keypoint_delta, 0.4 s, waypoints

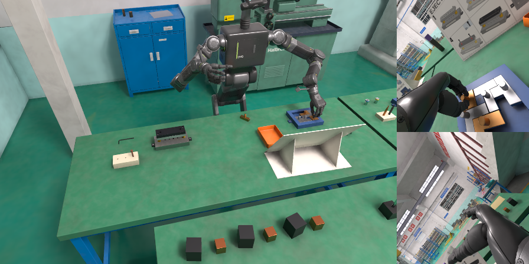R 123 604 1158, 92 -13 -37, -39 -11 -92, 96, tips 15 -12 123, 21 106 124, 4 106 125, -13 107 122, -28 104 102. L 720 1027 1346, 9 99 -5, -35 8 93, 5, tips 15 -36 124, 23 -56 125, 6 -55 126, -9 -40 61, -21 -37 55. Base. Camera 1081, -1 65 76, 100 2 0

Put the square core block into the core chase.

R500500501500499500500499500i500500500m500500500r500500500l500500500 L500503500501500496498501505t500496499i500502499m500502499r500500501l501499500 B500500500
